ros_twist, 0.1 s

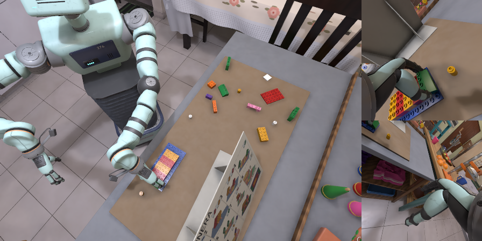R 542 -290 91, 0 0 -100, 100 0 0, 76, tips 12 -5 104, 17 84 105, 3 84 105. L 714 40 38, 2 -1 -100, -76 -65 -1, 57, tips 7 -9 104, 18 -78 107, 4 -79 105. Base. Camera 877 150 819, -43 11 -90, 37 93 -6

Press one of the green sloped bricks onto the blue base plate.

right_twist: {linear: {x: 0.000, y: 0.000, z: 0.000}, angular: {x: 0.00, y: 0.00, z: 0.00}}
right_gripper: {position: 0.077}
right_thumb: {thumb_x: 0.000, thumb_y: 0.000, thumb_z: 0.000}
right_index: {index_x: 0.000, index_y: 0.000, index_z: 0.000}
right_middle: {middle_x: 0.000, middle_y: 0.000, middle_z: 0.000}
left_twist: {linear: {x: -0.004, y: 0.000, z: -0.035}, angular: {x: 0.00, y: 0.00, z: 0.00}}
left_gripper: {position: 0.042}
left_thumb: {thumb_x: 0.000, thumb_y: 0.000, thumb_z: 0.000}
left_index: {index_x: 0.000, index_y: 0.000, index_z: 0.000}
left_middle: {middle_x: 0.000, middle_y: 0.000, middle_z: 0.000}
cmd_vel: {linear: {x: 0.000, y: 0.000}, angular: {z: 0.00}}
